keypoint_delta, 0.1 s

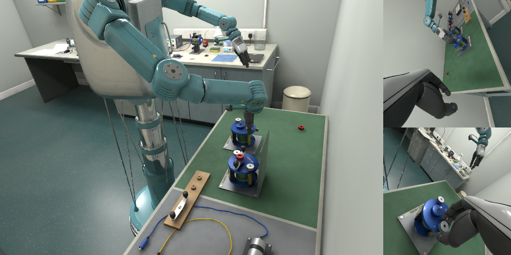R 178 554 843, 0 100 0, 21 0 98, 27, tips 15 26 124, 24 67 125, 6 68 125. L 237 446 1274, 33 94 9, -25 0 97, 11, tips 16 -28 124, 16 -65 125, 6 -43 74. Base. Camera 656, -5 53 84, 100 9 0

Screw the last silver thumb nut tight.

R500500500501501507499501494t501504500i500495500m500495500 L500500500t500500500i500501500m500500499 B500500500
